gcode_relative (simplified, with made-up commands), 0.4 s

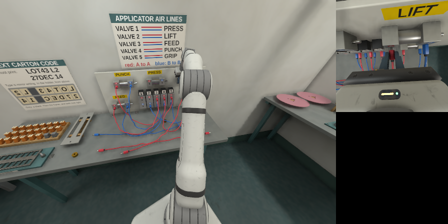R 663 -368 277, 46 -13 -88, -30 -95 -1, 15. Base. Head -29 37. Camera -1 108 601, 70 -39 -60, -49 -87 0

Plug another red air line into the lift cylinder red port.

G91 G1 X14.2 Y-4.2 Z0.4 A-0.2 B0.0 C0.0 S0.0
